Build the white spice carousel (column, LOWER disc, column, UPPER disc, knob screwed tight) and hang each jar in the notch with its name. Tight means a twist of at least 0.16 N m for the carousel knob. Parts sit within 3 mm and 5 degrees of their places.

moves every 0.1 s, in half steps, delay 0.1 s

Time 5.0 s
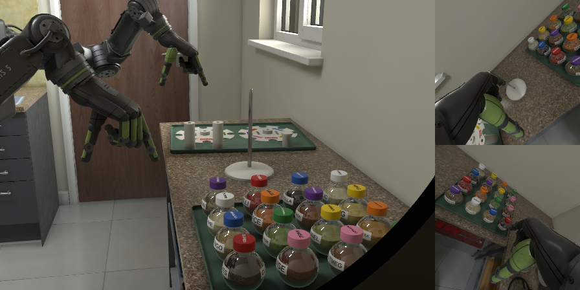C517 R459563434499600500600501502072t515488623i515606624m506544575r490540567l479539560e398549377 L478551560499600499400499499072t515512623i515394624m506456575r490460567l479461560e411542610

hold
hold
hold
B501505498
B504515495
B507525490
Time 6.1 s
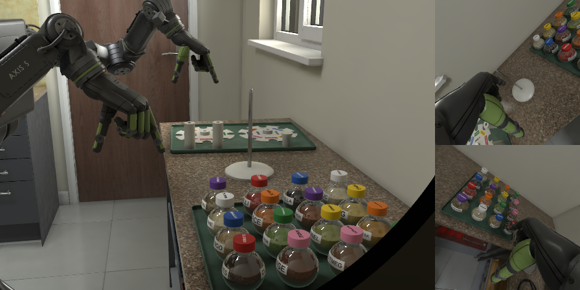C517 R461562452499600500600501496072t515488623i515606624m506544575r490540567l479539560e397549401 L488551576499600499400499505072t515512623i515394624m506456575r490460567l479461560e426542633

B517559477
B517560478
B516559478
B515555479
B513549481
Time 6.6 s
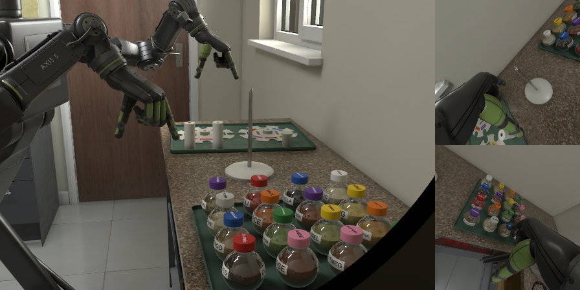C517 R466562475499600500599501487072t515488623i515606624m506544575r490540567l479539560e397549430 L503551596499600499401499514072t515512623i515394624m506456575r490460567l479461560e447542658

B511542484
B509534487
B507525491
B504516494
hold
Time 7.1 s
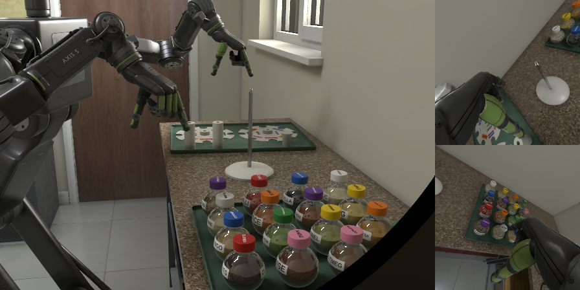C517 R470562489499600500598501482072t515488623i515606624m506544575r490540567l479539560e398549444 L513551608499600499402499519072t515512623i515394624m506456575r490460567l479461560e459542670

hold
hold
hold
hold
Rt500501500i500499500 L499502506t500499500i500501500
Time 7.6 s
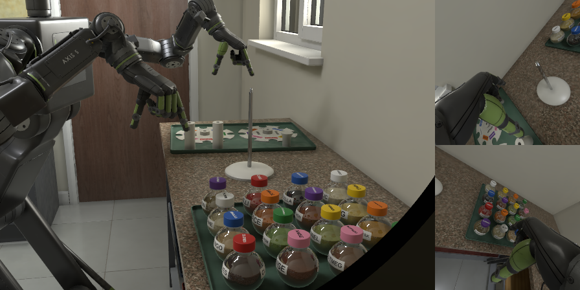C517 R469563488499600500598501482072t515488623i515606624m506544575r490540567l479539560e399549445 L513550607499600500402499519072t515512623i515394624m506456575r490460567l479461560e458542670

R503494514504496499500t500505501i500496501 L495512515494504501500t500495501i500504501
R506490523508492501500t500506501i500494501 L489528528489508504500t500494501i500506501
R511486537514486501500t500508502i500491502r500500499 L484550546481512508500t500492502i500509502r500500499
R517484550519482503500t500519503i500480503m500500497r500500497l500500498 L481566560475518509500t500481503i500520503m500500497r500500497l500500498
R523482559523478502500t500507501i500493501m500500499r500500499l500500499 L476576569474520511500t500493501i500507501m500500499r500500499l500500499
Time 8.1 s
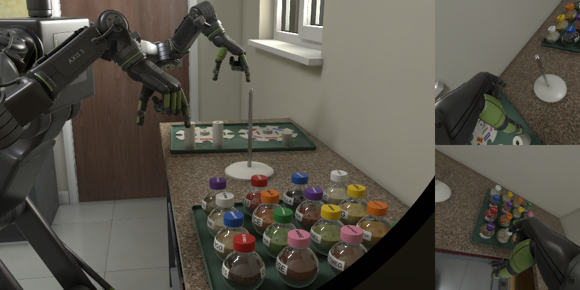C517 R473560496497599510600503491053t515500626i515592627m506544574r490540566l479539559e404550447 L510561616494599487404498528054t515500626i515408627m506456574r490460565l479461559e446547683

R524480563525478502500t500513501i500488501m500500497r500501498l500501498 L477578573472520511500t500487501i500512501m500500498r500500498l500499498
R523480561525478502500t500491498i500510498m500500502r500500501l500500501 L478578571470520512500t500509498i500490498m500500502r500500501l500500501
R525482560525476502500m500500502 L478578569470520512500
R525482560525476504500 L479576565473518509500
R523482561525478504500 L480572559475516509500r500500501
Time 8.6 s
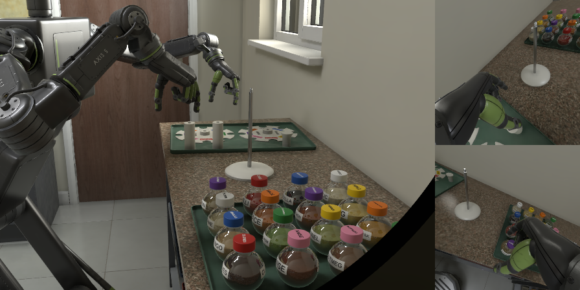C517 R479556513491595530599505513056t515498625i515595626m506544574r490540566l479539559e415554455 L505581633480591465411498545056t515502625i515405626m506456574r490460566l479461559e425546696

R523482561525478502500t500499500 L485558539483512507500t500501500
R523482559527478501500 L491542516
R522484555525478502500 L494520501498502500500
R519486549521480502500
R513488536516486501500 L498496498
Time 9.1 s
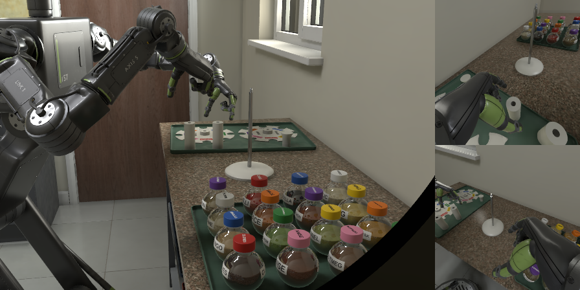C517 R486551530480586548594502534059t515496625i515597625m506544574r490540566l479539559e426557465 L502593640474586456414500551059t515504625i515403625m506456575r490460566l479461559e422549696

R506490523510492500500
R502494510506496499500
R498498502
hold
hold
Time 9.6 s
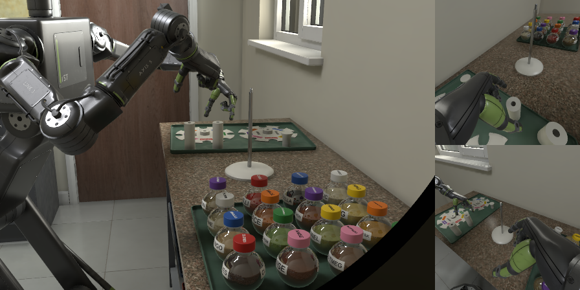C517 R487550535477582553592500540059t515496625i515597625m506544574r490540566l479539559e428558467 L502593640474586456414500551059t515504625i515403625m506456575r490460566l479461559e422549696

hold
hold
R497498496 L496496499
R495496495 L495496497
L495496497
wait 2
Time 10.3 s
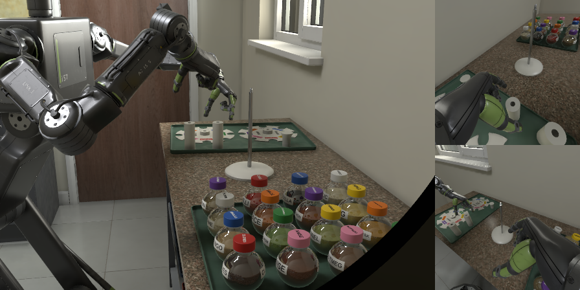C517 R487549534477582553592500540059t515496625i515597625m506544574r490540566l479539559e427558467 L502592639474586456414500551059t515504625i515403625m506456575r490460566l479461559e422549696

L497514492t500496500i500506500
L496530489t500489500i500513500
L496534491t500489500i500513500
L497530496t500490500i500512500
L498518498t500490500i500512500
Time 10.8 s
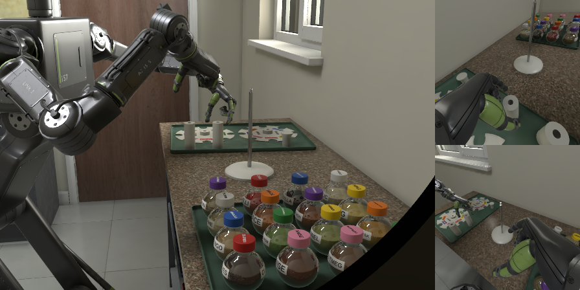C517 R487549534477582553592500540059t515496625i515597625m506544574r490540566l479539559e427558467 L502599638474586456414500551042t515493625i515417625m506456575r490460566l479461559e422552695

Lt500490500i500512500
Lt500491500i500512500
Lt500491500i500511500
Lt500490500i500505500
Lt500500499
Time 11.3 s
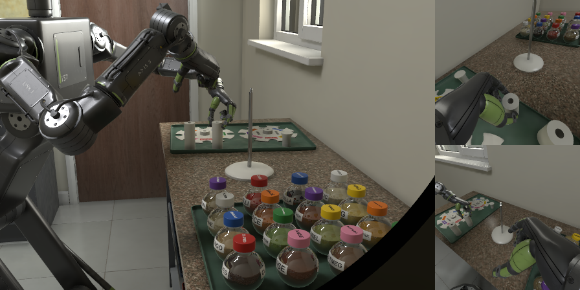C517 R487549534477582553592500540059t515496625i515597625m506544574r490540566l479539559e427558467 L502600638474586456414500551021t515480625i515433626m506456575r490460566l479461559e422553695

Lt501494498i501509497m500500498r500500499l500500499
L498498498t501486497i502517495m500500497r500500497l501500497
L498494498t502480496i503519494m500500497
L498480498m500500497r500500497l501499497
L497460496500498500500t502479495i503519494m500500497r500500497l501499497
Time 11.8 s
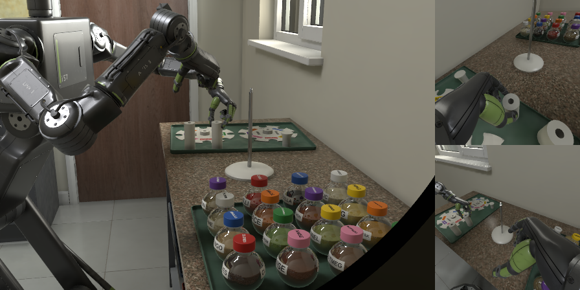C517 R487549534477582553592500540059t515496625i515597625m506544574r490540566l479539559e427558467 L502600638474586456414500551019t515480624i516435625m506456572r490460563l479461557e422552695

L500434490500494500500m500500497r500500497
L506416479500492500500m500500497r500500497l500500498
L512410463500494500500
L517412450500494500500i502520493m500500497r500499497l500500498
L520416441500492500500
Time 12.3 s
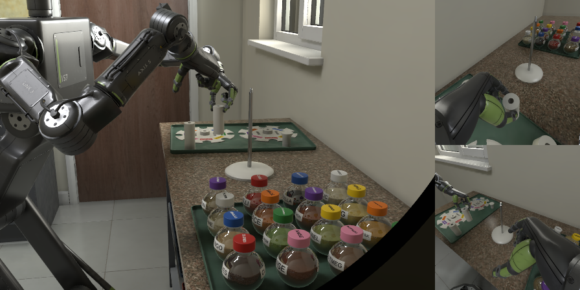C517 R487549534477582553592500540059t515496625i515597625m506544574r490540566l479539559e427558467 L504581632476586455411500547019t515479624i517434625m506456567r490460559l479460553e426548695

L521418439500492500500m500500497l500499498
L519418440500492498500r499499499
L519420440500492498500
L519420440498494500500m500499499r500499499l500499499e563490458
L521420439498494500500
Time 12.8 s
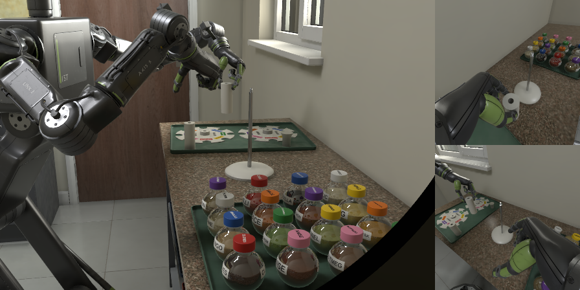C517 R487549534477582553592500540059t515496625i515597625m506544574r490540566l479539559e427558467 L511559616480586454408500540019t515479624i516434625m506456564r490459557l478459551e442548686

L521418439500492500500
L519420440500492500500t503480495r499498499
L521420437500492498500
L523424435500492498500
L524434429500492498500
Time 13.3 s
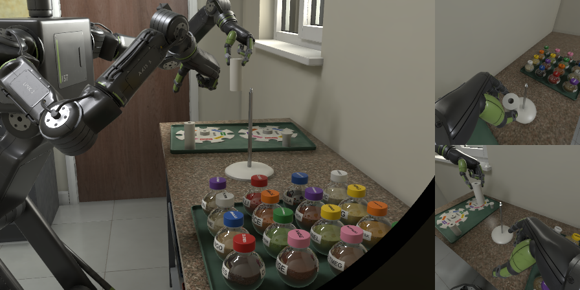C517 R487549534477582553592500540059t515496625i515597625m506544574r490540566l479539559e427558467 L518537599483586453406500533019t515479624i516434625m506455563r490457556l478458550e459541670

L526448422500492500500
L528470420500492500500
L527490424500494498500
L515510450
L504522479
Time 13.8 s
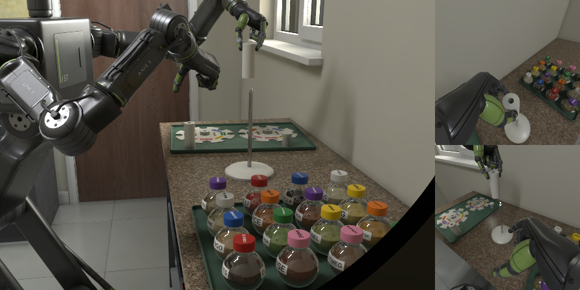C517 R487549534477582553592500540059t515496625i515597625m506544574r490540566l479539559e427558467 L526530578486587452404500528019t516479624i516434625m506455563r489457556l478458550e468535654

R496498503 L500516498
hold
hold
hold
L498498498
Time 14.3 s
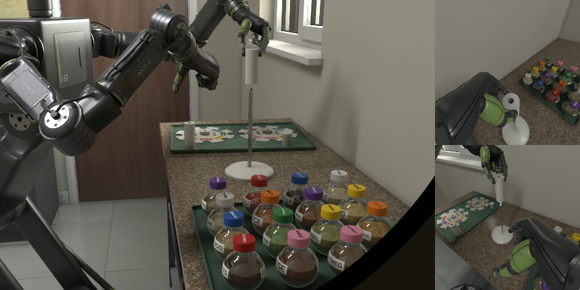C517 R487549534477582553592500540059t515496625i515597625m506544574r490540566l479539559e427558467 L526532578486586452404500527019t516479624i516434625m506455563r489457556l478458550e468537654

L496502499
L496506501
L496508501
L496508501
L496508501
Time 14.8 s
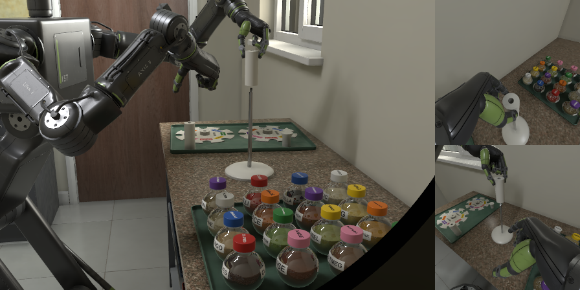C517 R487549534477582553592500540059t515496625i515597625m506544574r490540566l479539559e427558467 L526534577486586452404500528019t516479624i516434625m506455563r489457556l478458550e468538655

L498508500
L498508498
L498508498
L498506500
L496506501
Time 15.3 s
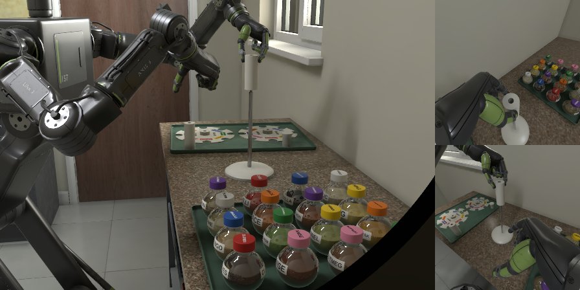C517 R487549534477582553592500540059t515496625i515597625m506544574r490540566l479539559e427558467 L526537577486586452404500527019t516479624i516434625m506455563r489457556l478458550e467540655

L496508501
L498508500
L498508500
L498508500
hold
